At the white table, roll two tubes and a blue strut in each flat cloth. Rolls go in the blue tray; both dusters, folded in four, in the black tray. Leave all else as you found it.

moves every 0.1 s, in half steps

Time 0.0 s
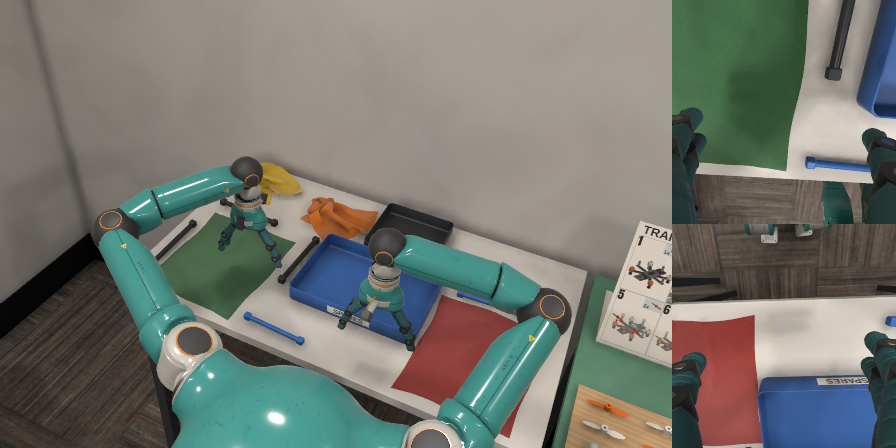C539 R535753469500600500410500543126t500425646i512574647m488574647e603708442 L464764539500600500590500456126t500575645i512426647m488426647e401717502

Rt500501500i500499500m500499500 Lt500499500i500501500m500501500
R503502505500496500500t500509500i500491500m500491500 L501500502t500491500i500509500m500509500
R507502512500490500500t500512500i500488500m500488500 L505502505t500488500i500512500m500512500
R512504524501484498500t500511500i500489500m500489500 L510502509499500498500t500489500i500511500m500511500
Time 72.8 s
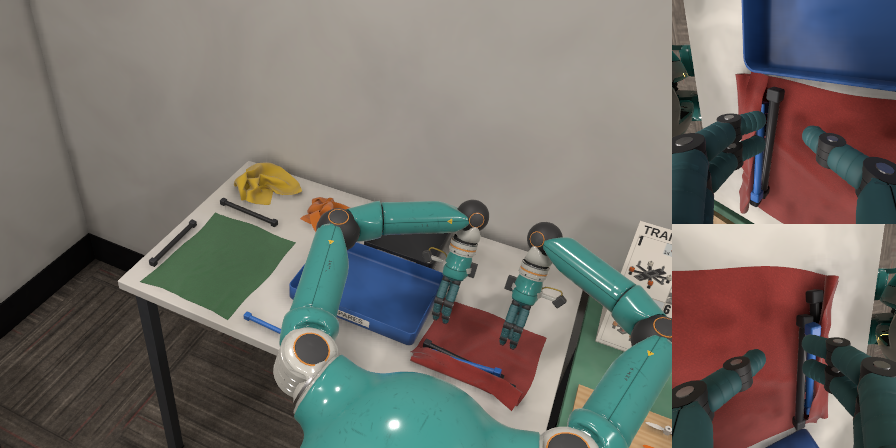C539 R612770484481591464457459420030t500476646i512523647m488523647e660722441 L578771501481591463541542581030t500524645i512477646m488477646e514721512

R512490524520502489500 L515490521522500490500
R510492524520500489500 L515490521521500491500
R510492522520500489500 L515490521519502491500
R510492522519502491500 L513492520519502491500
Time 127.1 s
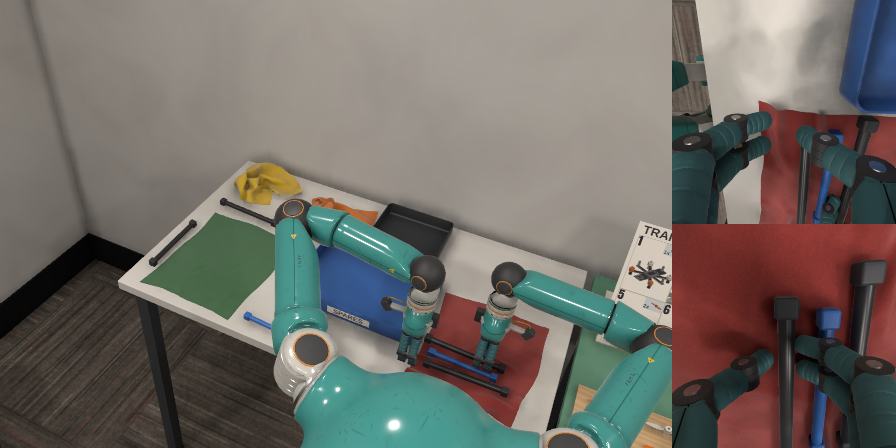C539 R600786480497600493457493410017t500483645i512517646m488517647e662728440 L557775474500600500547500588020t500519645i512482646m488482646e492716513

hold
Rt500504500i500495500m500495500
Rt500499500i500501500m500495500
Rt500502499i500497499m500498499
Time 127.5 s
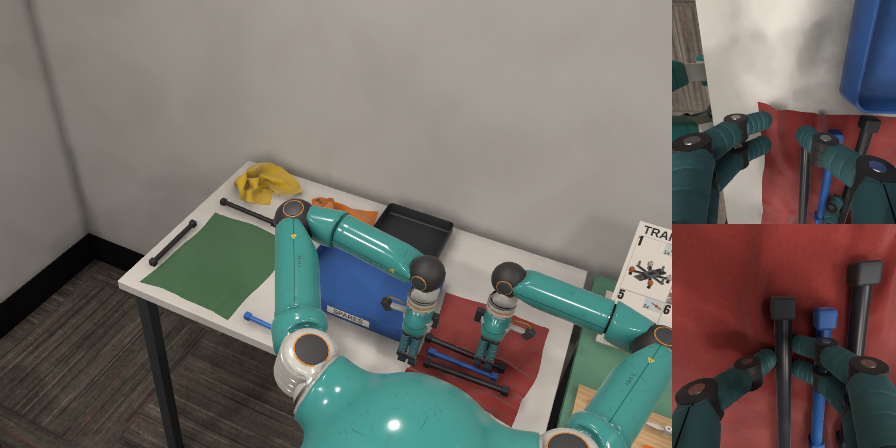C539 R600785480497600493457493410012t500485646i512514647m488513647e662728440 L557775474500600500547500588020t500519645i512482646m488482646e492716513

Rt500508497i500493497m500494497
Rt500514495i500488496m500490496
Rt500516493i500488495m500489495
hold
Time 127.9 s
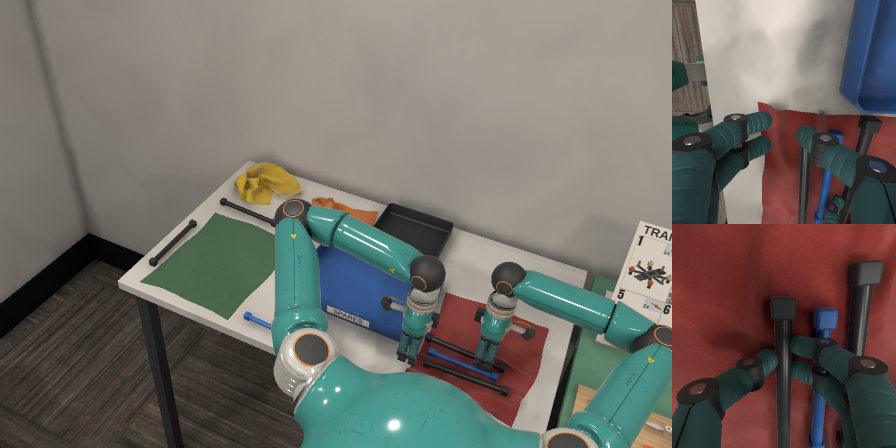C539 R600786480497600493457493410008t500487645i512513646m488512646e662728440 L557775474500600500547500588020t500519645i512482646m488482646e492716513

hold
R500496500t500514494
R500492500
R500490500
R500490500
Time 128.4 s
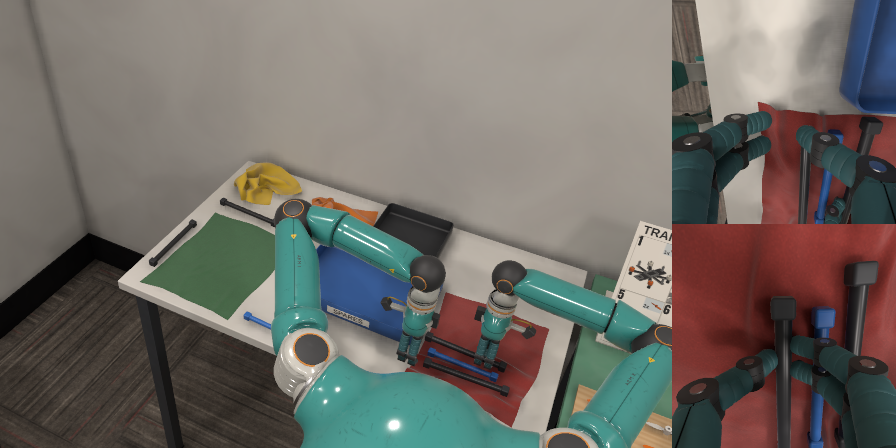C539 R600784480497600493457493410008t500487645i512513646m488512646e662727440 L557775474500600500547500588020t500519645i512482646m488482646e492716513

R500490500
R500490500
hold
hold
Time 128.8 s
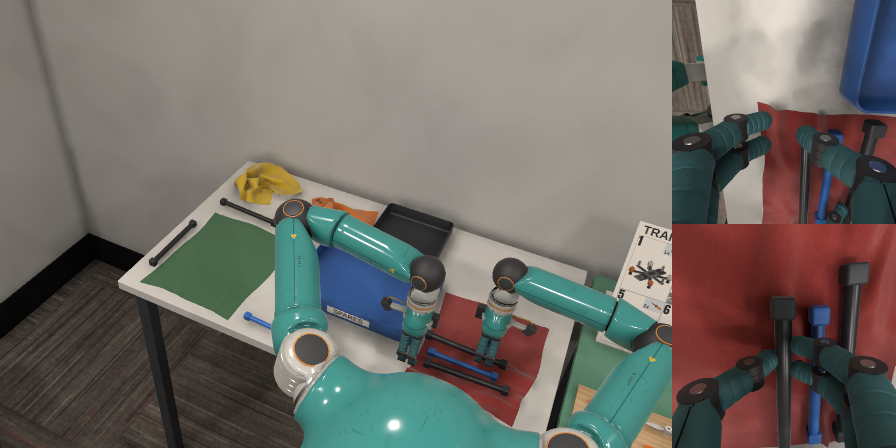C539 R600782480497600494457493410008t500487645i512513646m488512646e662727440 L557775474500600500547500588020t500519645i512482646m488482646e492716513

hold
R504500499
R509500496
R516500494500502500500
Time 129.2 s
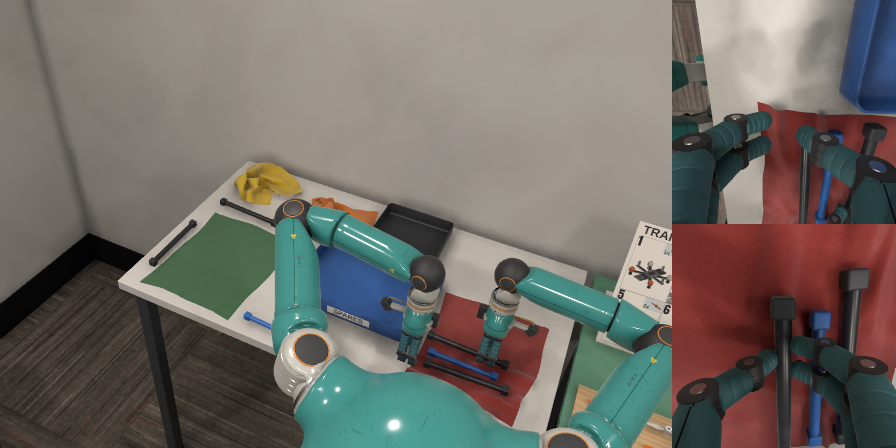C539 R601782480497600494457493410008t500487645i512513646m488512646e662727439 L557775474500600500547500588020t500519645i512482646m488482646e492716513

R519502493
R518502495501504498500
R516504496
R513506498500502500500
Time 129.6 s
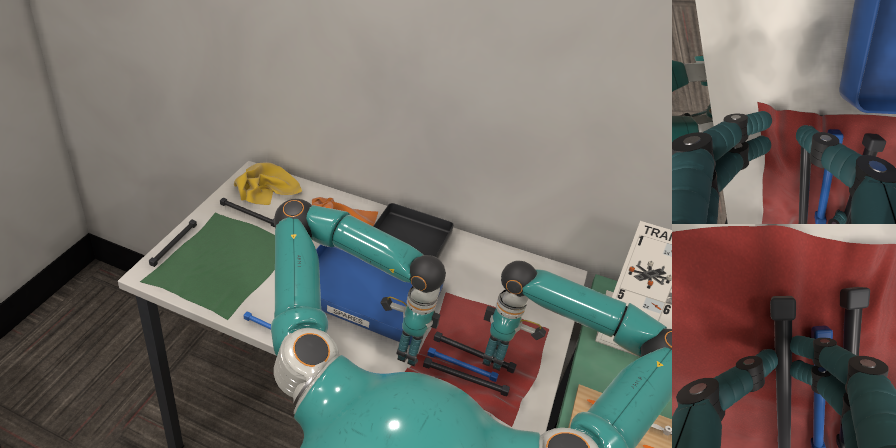C539 R604783479497600494455493411008t500487645i512513646m488512646e665727436 L557775474500600500547500588020t500519645i512482646m488482646e492716512

R509508496500502500500
R505510497
R502512499500502500500
hold
